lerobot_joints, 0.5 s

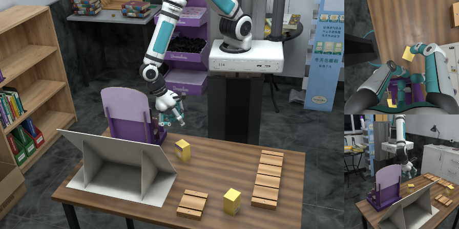R joints 41 36 113 26 51 13, 428 -203 177, 1 43 -90, 28 -87 -41, 31, tips 0 17 125, 41 -13 147, 16 22 108, -16 22 108, -41 -13 146. Torso joints 761. Base. Camera 1665 84 1035, -81 -21 -54, -21 98 -6
{"j1.pos": 40.6, "j2.pos": 35.9, "j3.pos": 113.3, "j4.pos": 26.0, "j5.pos": 50.6, "j6.pos": 13.0, "grip.pos": 20, "thumb_x.pos": 0.0, "thumb_y.pos": 16.6, "thumb_z.pos": 124.8, "index_x.pos": 41.2, "index_y.pos": -12.8, "index_z.pos": 146.8, "middle_x.pos": 15.8, "middle_y.pos": 21.9, "middle_z.pos": 108.5, "ring_x.pos": -15.9, "ring_y.pos": 21.5, "ring_z.pos": 108.0, "little_x.pos": -40.9, "little_y.pos": -13.0, "little_z.pos": 146.3, "t1.pos": 760.7, "forward.pos": 0.0, "left.pos": 0.0, "turn_left.pos": 0.0}

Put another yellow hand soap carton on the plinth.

{"j1.pos": 30.5, "j2.pos": 58.2, "j3.pos": 82.3, "j4.pos": 6.7, "j5.pos": 70.3, "j6.pos": 7.2, "grip.pos": 20, "thumb_x.pos": 0.0, "thumb_y.pos": 16.2, "thumb_z.pos": 124.4, "index_x.pos": 40.9, "index_y.pos": -12.2, "index_z.pos": 146.2, "middle_x.pos": 16.2, "middle_y.pos": 21.8, "middle_z.pos": 108.8, "ring_x.pos": -15.9, "ring_y.pos": 21.6, "ring_z.pos": 107.9, "little_x.pos": -41.5, "little_y.pos": -13.0, "little_z.pos": 146.5, "t1.pos": 760.7, "forward.pos": -0.1, "left.pos": -0.1, "turn_left.pos": 0.0}
